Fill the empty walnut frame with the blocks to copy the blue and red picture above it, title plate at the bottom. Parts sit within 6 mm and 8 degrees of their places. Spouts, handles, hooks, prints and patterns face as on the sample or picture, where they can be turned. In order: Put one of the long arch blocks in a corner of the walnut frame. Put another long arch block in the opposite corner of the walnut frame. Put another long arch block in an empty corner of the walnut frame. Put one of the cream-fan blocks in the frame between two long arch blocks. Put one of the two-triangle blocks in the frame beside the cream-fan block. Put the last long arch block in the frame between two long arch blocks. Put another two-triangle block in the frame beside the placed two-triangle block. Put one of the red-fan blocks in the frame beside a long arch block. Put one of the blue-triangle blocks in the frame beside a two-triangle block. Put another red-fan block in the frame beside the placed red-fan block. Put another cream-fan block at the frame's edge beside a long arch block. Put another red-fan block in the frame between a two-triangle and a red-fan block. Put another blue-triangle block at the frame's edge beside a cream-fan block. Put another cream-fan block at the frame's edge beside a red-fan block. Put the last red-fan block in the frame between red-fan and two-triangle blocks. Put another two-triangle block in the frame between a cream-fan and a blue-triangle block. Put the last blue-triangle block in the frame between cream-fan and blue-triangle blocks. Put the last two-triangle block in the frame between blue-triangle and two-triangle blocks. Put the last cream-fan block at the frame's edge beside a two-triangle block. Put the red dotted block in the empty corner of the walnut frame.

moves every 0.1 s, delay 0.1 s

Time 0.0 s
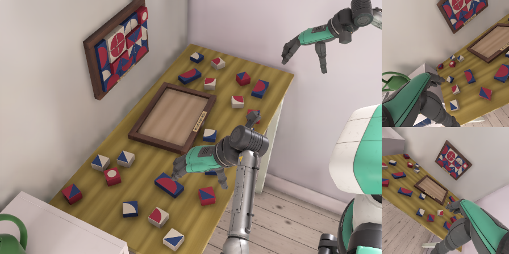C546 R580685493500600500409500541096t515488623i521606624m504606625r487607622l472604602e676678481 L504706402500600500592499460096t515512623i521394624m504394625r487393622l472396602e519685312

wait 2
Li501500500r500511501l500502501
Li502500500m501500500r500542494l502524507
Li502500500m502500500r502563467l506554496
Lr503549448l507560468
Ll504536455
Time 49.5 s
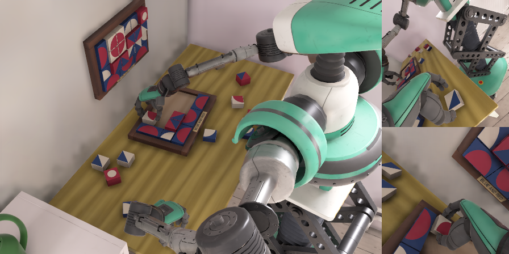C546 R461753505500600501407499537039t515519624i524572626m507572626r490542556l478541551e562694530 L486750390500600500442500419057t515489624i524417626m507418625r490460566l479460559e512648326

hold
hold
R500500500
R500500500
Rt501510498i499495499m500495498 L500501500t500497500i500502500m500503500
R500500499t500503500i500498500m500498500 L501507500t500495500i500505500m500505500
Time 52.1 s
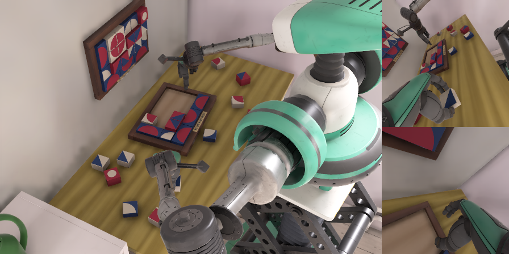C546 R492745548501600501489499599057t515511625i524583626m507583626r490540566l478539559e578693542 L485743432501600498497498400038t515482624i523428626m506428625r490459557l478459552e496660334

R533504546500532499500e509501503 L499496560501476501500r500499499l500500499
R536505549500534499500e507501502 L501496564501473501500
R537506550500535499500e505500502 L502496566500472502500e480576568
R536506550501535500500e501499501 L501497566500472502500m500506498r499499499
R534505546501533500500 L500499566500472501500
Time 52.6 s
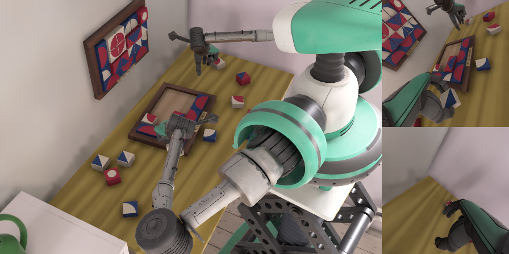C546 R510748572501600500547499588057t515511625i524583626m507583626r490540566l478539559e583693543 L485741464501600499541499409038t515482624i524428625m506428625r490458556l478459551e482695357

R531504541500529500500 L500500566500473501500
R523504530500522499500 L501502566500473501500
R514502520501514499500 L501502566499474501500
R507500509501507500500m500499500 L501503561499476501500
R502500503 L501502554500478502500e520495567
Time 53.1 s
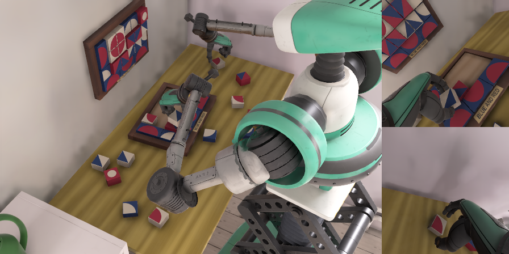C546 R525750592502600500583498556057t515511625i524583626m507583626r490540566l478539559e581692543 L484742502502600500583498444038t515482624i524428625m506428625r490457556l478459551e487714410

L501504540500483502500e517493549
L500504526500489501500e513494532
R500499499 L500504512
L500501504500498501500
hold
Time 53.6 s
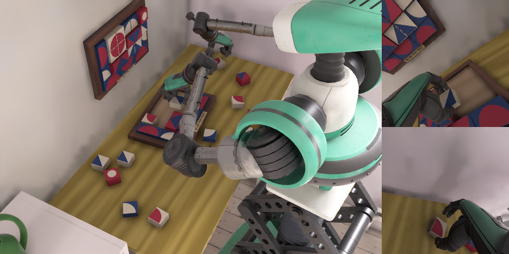C546 R525750592501600501583499556056t515511625i524583626m507582626r490540566l478539559e581692543 L484744518501600500593499463038t515482624i524428625m506428625r490457556l478459551e493711425

hold
L500502500500501500500
L501506500
L501514499500501499500
L500520499
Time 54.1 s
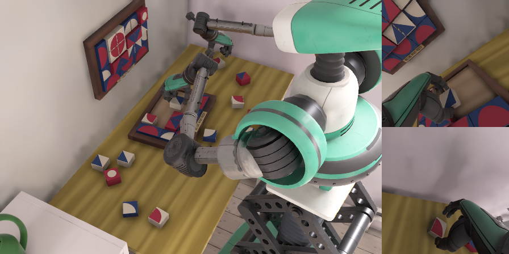C546 R525750592501600501583499556056t515511625i524583626m507582626r490540566l478539559e581692543 L485746518500600500593500463038t515482624i524428625m506428625r490457556l478459551e493712425

L499519498
L499513498
L499506498
L500502499
hold
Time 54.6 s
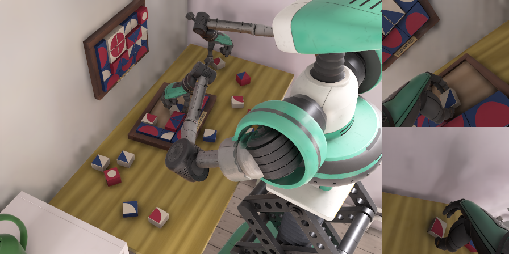C546 R525750592501600501583499556056t515511625i524583626m507582626r490540566l478539559e581692543 L484753517501600500593499463038t515482624i524428625m506428625r490457556l478459551e494714423

hold
R500506500t500503500i500498500m500497500 Lt500489498i499505499m500505499
R500513500t500505500i500495500m500494500 L500500500t500496500i500502500m500502500
R500515499 Lt500501500i500499500m500499500
R500512499t500504500i500495500m500494500 Lt500501500i500499500m500499500
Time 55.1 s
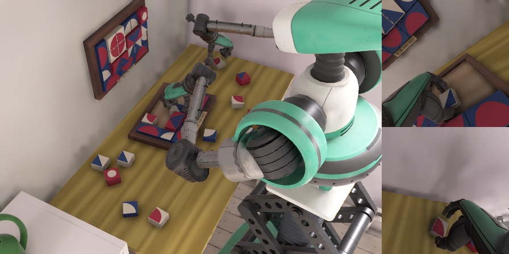C546 R525754592501600501583498556049t515514625i524579626m507578626r490540566l478539559e580694542 L484753517501600500593499463040t515483625i524428625m506428626r490457556l478459551e494714423

R501507500t500504500i500494500m500494500 L500498499499500497500t500501500i500498500m500498500
R501502500t500504500i500494500m500494500 L499497500498500495500t500502500i500498500m500498500
Rt500499500i500494500m500499500 L499496500498500494500t500505500i500494500m500494500r500501502l500501501
Rt500501500i500498500m500498500 L502496500498500495500t500506500i500492500m500492500r501503503
R500498500t500507499i499498499m499496499r500500499 L507498497t500503500r500501506l500501504
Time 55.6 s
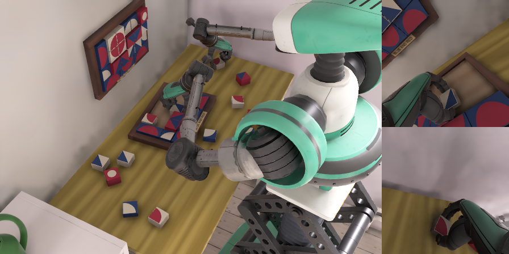C546 R525756592501600501583499556041t515516625i524572626m507572626r490540566l478539559e580695541 L484752517507600497593493463047t515486625i524424625m506424626r490458556l478459551e494714424

R500497500t501513498i499496499m499494498r500500497l500500498 L512499495r500501504l501501503
Rt501515497i499494498m500493497l501500497 L514500494l501501506
Rr500500497 L512499495r500500502
Rt500514498i500493499m500492498r500500497l501501497 L508500496r500500502l501500504
Rr500500497 L504500498r500500502
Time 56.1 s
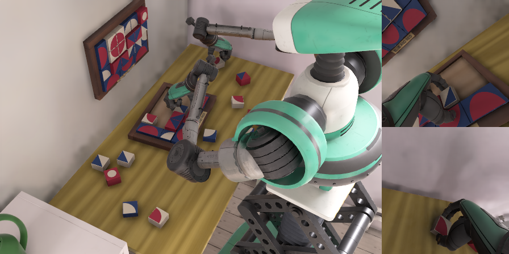C546 R525756592501600501583499556039t515518624i523572625m507571625r490540563l479539557e580694541 L490752515509600497592490463056t515489625i524418625m506418626r490460562l478461558e495715424

Rr500500497l500500498 L501499500r500500502
Rr500500497l500500498 L500497501r500500502
L499491501500500501500r500500502e495495502
R500499499t501515498r500501498l500501498 L498486500501501503500
R496494494499496500500 L501486497502504504500
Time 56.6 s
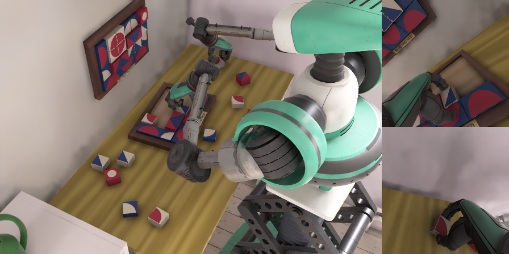C546 R525756592501600501583499556039t515518624i524571625m507571626r491540558l479540553e580694542 L491750515509600497592491463056t515489625i524418625m506418626r490460565l479461560e495714424

R490488488499490500500 L506488494502509503500
R483487478500482500500r499501499l500501499e508496505 L511492488501518502500
R476487468500475500500e509496505 L515495483501525502500
R471486461500469500500e507497504 L518496479502530502500
R467486457500466500500r500502499e504498502 L521497477502533502500
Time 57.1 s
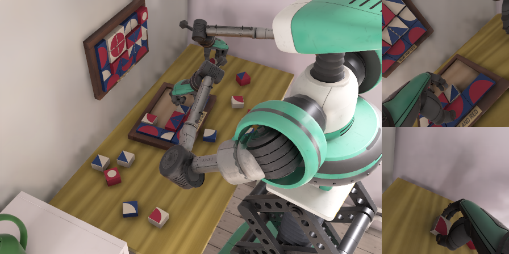C546 R518751584501600500567499574039t515518625i524571625m507571626r490541557l478542551e583693543 L494745510502600498581497441056t515489625i524418625m506418626r490460566l479461560e490714416

R466488456500465500500e501498501 L521498477501535501500
R466491455500464500500e498498500 L521500477500535500500
R466492456500464500500e496498499 L521504477500535499500
R466493456499465501500e494497498 L521508478500535499500
R466495456499465501500e492498498 L519510479500532499500
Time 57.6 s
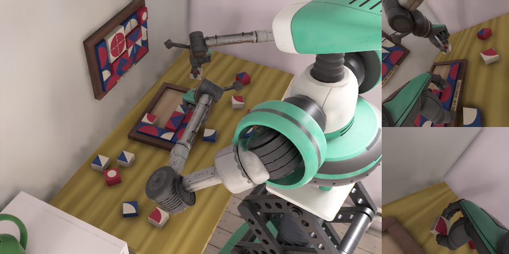C546 R500745560502600501507499600039t515518625i524571625m507571626r490543556l478542551e583692544 L505744498499600500530500405056t515489625i524418625m506418626r490460566l479461560e483712396

R466495456500464501500e491498497 L517511481500528499500
R466496456500464500500e489498496 L512513486499521499500
R466495457500465500500e487497495 L507512492500514500500
R466497457499465501500e486498494 L503508496
R467498457499465501500e485498493 L501503499
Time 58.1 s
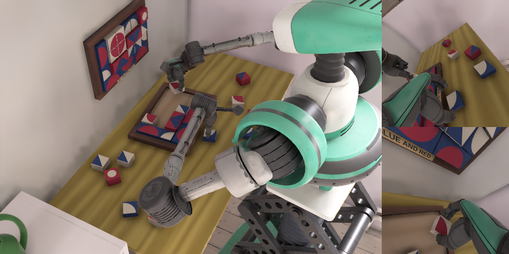C546 R480743534502600502439500579039t515518625i524571625m507571626r490543556l478542551e575691541 L513751489500600500484500401056t515489625i524418625m506418626r490460566l479461560e480709386

R469500460500468500500
R473503465500472500500
R480507474499479501500
R487509484499486501500
R494506493
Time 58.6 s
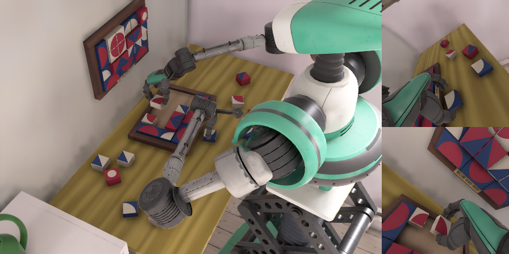C546 R467744517502600502409501542039t515518625i524571625m507571626r490543556l478542551e568691537 L513751489500600500484500401056t515489625i524418625m506418626r490460566l479461560e480709386

Rt502514498i499493499
R500500500499500501500
hold
R500499500500500500500
hold
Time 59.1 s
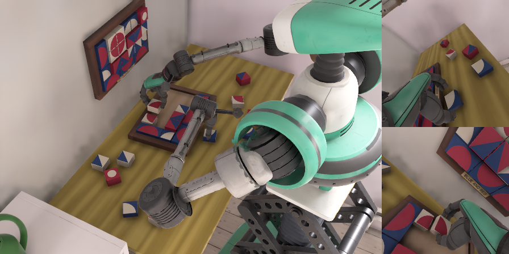C546 R465746515500600501407500536039t516518625i524571626m507571626r490543556l478542551e568692536 L513751489500600500484500401056t515489625i524418625m506418626r490460566l479461560e480709386

R500500500
R500502500500498500500
R500506499500496500500
R500512500
R500517500
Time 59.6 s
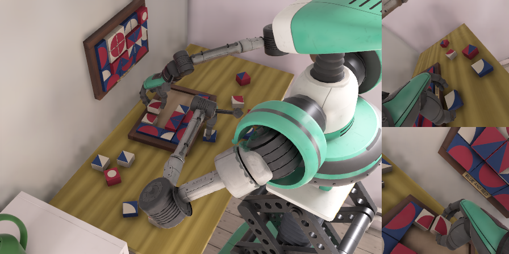C546 R465747515501600502406500534039t516518625i524571626m507571626r490543556l478542551e568692536 L513751489500600500484500401056t515489625i524418625m506418626r490460566l479461560e480709386

R498515499
R497510498
R498505499
hold
hold
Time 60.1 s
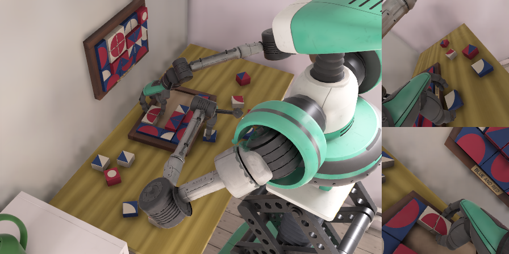C546 R464754515501600502406500533039t516517625i524571626m507571626r490543556l478542551e567695534 L513751489500600500484500401056t515489625i524418625m506418626r490460566l479461560e480709386

hold
Rt500515497m500494498
R499500500t500507499i500497499m500497499 L501504499499501500500t500495500i500505500m500505500
R499501500t501500500i500499500m500499500 L501510500
Rt500499500i500501500m500501500 L501513500t500495500i500505500m500505500
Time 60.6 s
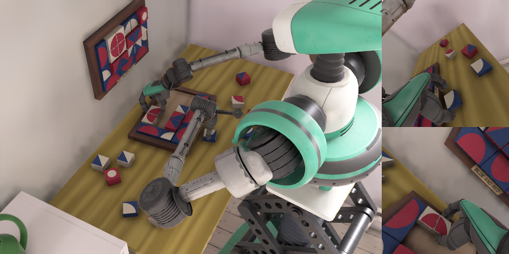C546 R464754515501600502406500533040t515517625i524571626m507571626r490543556l478542551e567695534 L514753489500600499483499401051t515487625i524420626m506420626r490460566l479461560e480709386

Rt500499500i500502500m500502500 L500513500t500496500i500505500m500506500
R500499500t500499500i500503500m500503500 L500509500t500496500i500505500m500505500
R500498500t500498500i500503500m500503500 L500504500t500496500i500505500m500506500
R500493500t500493500i500509500m500510500r500499504l500499503e499493502 Lt500501500i500506500m500501500
R500486500t500494500 Lt500495499i500502499m500502499
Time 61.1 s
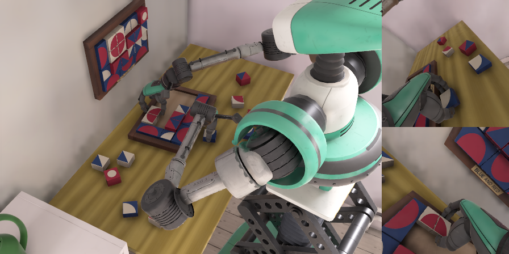C546 R464753515501600501406500533050t516512625i524577626m507577626r490543557l478541552e567694534 L514757489500600499483499401041t515483625i524428626m506427626r490460566l479461560e482710386

R504482501500499500500t500498500r500498507l501498506 Lt501489498i499503499m500504498r500500498l500500498
R511484502500498499500t500502500 L500499499t501484497i499504499m500506498r500500497
R523489505500497499500r500500503l500500503 L501498500i499506499r500500497l501500497
R536493509499495500500r500500502l500500502 Li499507499m500507498r500500497
R547496512499494500500t499500500r500500502 Lt501487498r500500497l501500498
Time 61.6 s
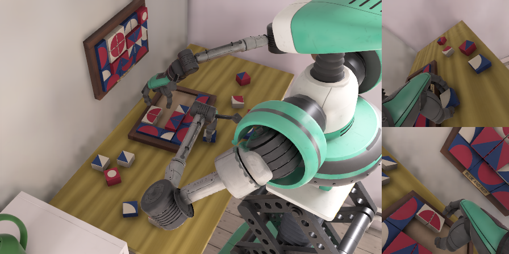C546 R473746517501600501404501529056t516511625i524582626m507583626r490541564l478540558e576691541 L514757489500600499483499401039t515481624i524427625m506428625r490460562l479461556e482710386

R554496513500493500500 L500499500r500500497l500500498
R557497514500492500500r500499501l500500501e556489521
R558500514500492499500 Lr500499497l500500498
R558502514499492499500
R559504514499492499500 Lr500499498l500499498
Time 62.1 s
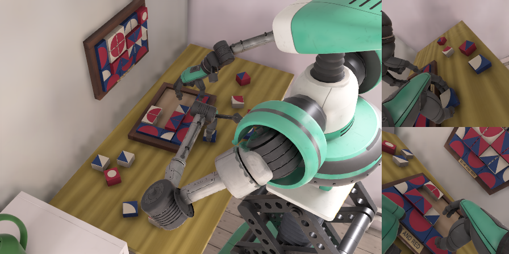C546 R502745524501600501401500515057t515511625i524582626m507583626r490540566l478539560e606686550 L514757489500600499483499401039t515481624i523427625m506428625r490459558l479460553e482710386

R559506514500492499500 L499489504
R559509514500492499500 L497472510500501500500
R555509514500493500500 L494465520500503499500r500499499l500499499
R551509513499493500500 L489471532500504499500
R541508510499494499500 L485481542500505500500
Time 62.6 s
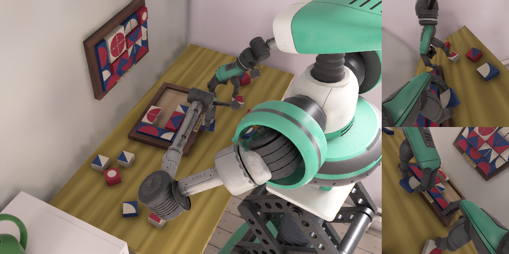C546 R533749531500600501400500502057t515511625i524582626m507583626r490540566l478539560e636676546 L511745498501600499480500402039t515481624i523427625m506428625r490458557l478459552e479707395

R528505508500496499500 L483488548500506500500r499499499l500499499
R515503504 L481495551500507500500
R506501502 L480500552501507500500
L482504550501506501500
R500500500 L484507545501505501500
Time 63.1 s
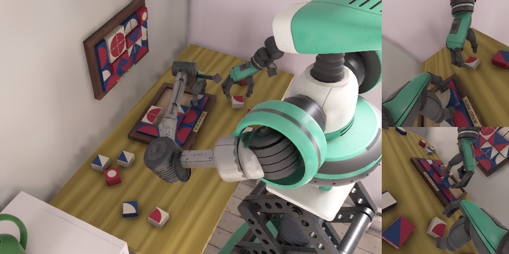C546 R541751533501600501400501498057t515511625i524582626m507583626r490540566l478539560e643673543 L502743522501600499469499405039t515481624i523427625m506428625r490458556l478458551e481703415

L487510536501504501500
L490512525501503500500
L494510514
L497506505
hold
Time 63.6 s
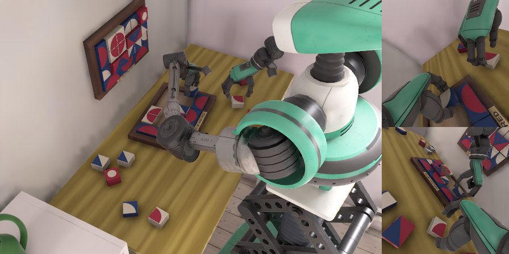C546 R541751533501600501400501498057t515511625i524582626m507583626r490540566l478539560e643673544 L497748536501600499463500407039t515481624i523427625m506428625r490458556l478458551e489700432

hold
hold
L500503500500501500500
L499506501500502500500
L500510501
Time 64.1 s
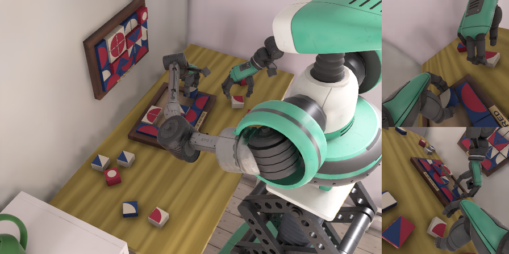C546 R541751533501600501400501498057t515511625i524582626m507583626r490540566l478539560e643673544 L497749536501600499462500407039t515481624i523427625m506428625r490458556l478458551e489701432

L500512500
L502511500
L503507501
L503503501
hold
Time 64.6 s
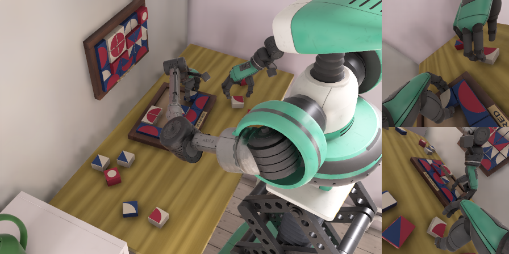C546 R541751533501600501400501498057t515511625i524582626m507583626r490540566l478539560e643673544 L498754537501600499462500408039t515481624i523427625m506428625r490458556l478458551e491702432

hold
hold
R500507500t500504500i500495500m500494500 L500500501t500493499i500503499m500503499
R500514500 Lt500501500i500501500m500501500
R500515500499500500500t500504500i500495500m500494500 Li500499500m500499500
R500512500t500504500i500494500m500494500 Lt500501500i500498500m500498500
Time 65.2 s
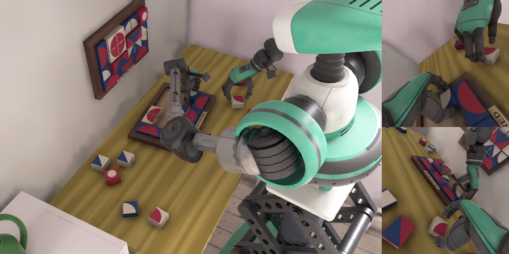C546 R541754533501600501400501498050t515514625i524578626m507578626r490540566l478539560e642674544 L498754537501600499462500408040t515483624i524428625m506428625r490458556l478458551e491702433

R500507500t500504500i500494500m500494500 L500498500t500501500i500497500m500497500
Rt500504500i500494500m500494500 L500496500t500502500i500497500m500497500
Rt500500499i500497500m500498500 L500490500t500506500i500492500m500492500r500500503l501502502e495494499
Rt500506499i499497499m499497499 L500484498t500505500r500501504l500501502
R501499500t501511498i499496499m499496498r500500498l501500498 L495484494500497500500t500502500r500502507l500501504
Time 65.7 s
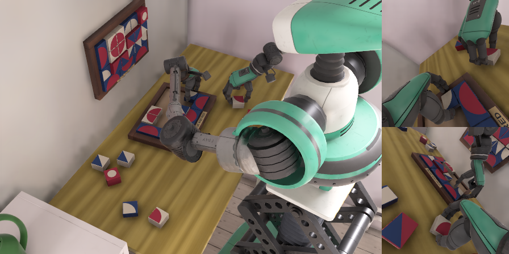C546 R541757533501600500400501498041t515516625i524572626m507572626r490540566l478539560e641675544 L498752537501600500462500408049t515487624i524422625m506422625r490458557l478458551e490701433

R499495499t501515498i499494499m500494498r500500497 L489488487500493500500l500501503
R494482497500497500500r500500497l501500497 L479491477500487500500r500500504l501502504
R488471494500494500500t501514498i499493499m500493498r500500497 L470491467500482500500r500500502l501501503
R478474490501489500500r500500497l501500498 L463493459500478500500r500500502l501501503
R468483486500484500500r500500497l500500498e471508512 L460496456500476500500r500500502
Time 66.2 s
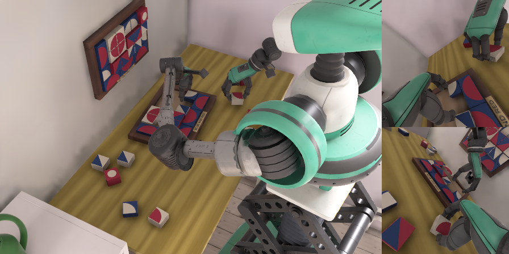C546 R538751532501600500400501494039t515518624i524572626m507571625r490540562l479539556e641674545 L489746528500600500479500402056t515489624i524418625m507418625r490459564l478461557e482701421

R461488484500481500500 L458498455499474500500l500500502
R457489483500479500500r500501497l500500498 L458498455499474500500
R457491481500478500500 L459499454499474500500
R456492481500478500500i500493498r500501498l500501498 L459499454500474500500e495496459
R456493481500478501500 L459501454500475500500e497494462
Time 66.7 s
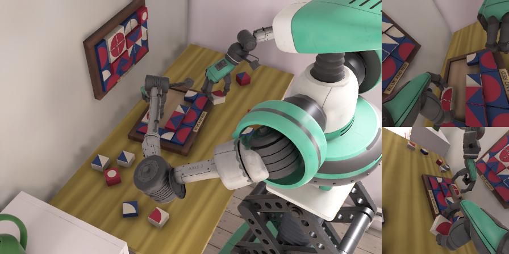C546 R518744524502600500409502460039t515518624i523571626m506571625r491540558l479540553e620680551 L467744504500600500526500403056t515489624i524418625m506418625r490459566l478461560e476702396

R456495481500478501500 L458503455500475500500e500495465
R457498481500479500500t500514498r499501499l500501499 L458505455499474499500e502495469
R457500482500479500500 L459505455499474500500e502495472
R456501482500478501500 L459506455500475500500e503494474
R457503482501478501500r500502499l500501499 L460507455500475500500
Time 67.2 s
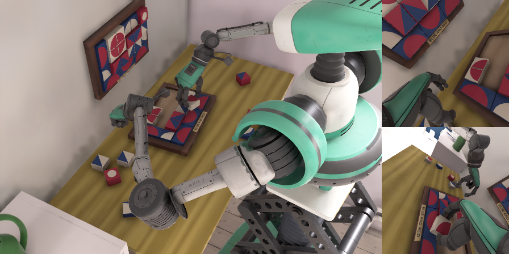C546 R492742513502600500435502424039t514518624i524571625m507571625r490541557l478541552e583687546 L443746477500600500571500430056t515489624i524418625m506418625r490459566l478461560e477699374

R459502483501480501500 L462505458500476500500
R465503485500483501500 L467506463499479500500
R474504489500488501500 L475505473499485500500
R484505493500492501500 L485505483499491500500
R493503497501496500500 L493503492500495501500
